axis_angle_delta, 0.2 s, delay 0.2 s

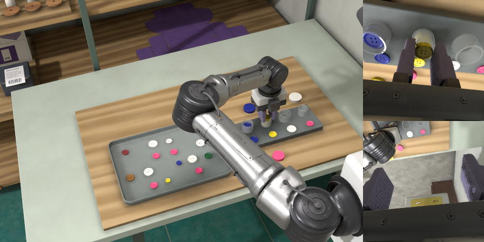R 581 -75 1285, 0 0 -100, 0 -100 0, 94. L 530 77 897, 0 0 -100, -3 -100 0, 24. Base. Camera -402 622 1949, 68 -19 -71, -32 -95 -5

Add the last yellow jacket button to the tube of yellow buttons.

right position: 0.0 0.0 0.0
left position: 0.0 0.1 -0.2; rotation: -0.29 -0.70 -0.65 0.1; gripper: 0.0
base: 0.0 0.0 0.0
